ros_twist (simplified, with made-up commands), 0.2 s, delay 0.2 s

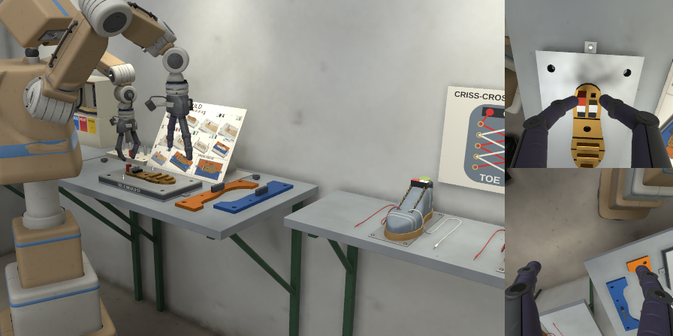R 327 -345 255, 0 0 -100, 0 100 0, 126, tips 0 -74 146, 0 74 147. L 340 248 93, -1 0 -100, 87 50 -1, 27, tips 0 22 146, 0 -22 146. Base. Camera -139 -1639 593, 45 85 -28, 88 -47 0

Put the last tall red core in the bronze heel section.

right_twist: {linear: {x: 0.001, y: 0.002, z: 0.000}, angular: {x: 0.00, y: 0.00, z: 0.00}}
right_gripper: {position: 0.126}
right_thumb: {thumb_x: 0.000, thumb_y: 0.000, thumb_z: 0.000}
right_index: {index_x: 0.000, index_y: 0.000, index_z: 0.000}
left_twist: {linear: {x: 0.043, y: 0.132, z: 0.014}, angular: {x: 0.02, y: -0.02, z: 0.76}}
left_gripper: {position: 0.027}
left_thumb: {thumb_x: 0.000, thumb_y: 0.000, thumb_z: 0.000}
left_index: {index_x: 0.000, index_y: 0.000, index_z: 0.000}
cmd_vel: {linear: {x: 0.000, y: 0.000}, angular: {z: 0.00}}
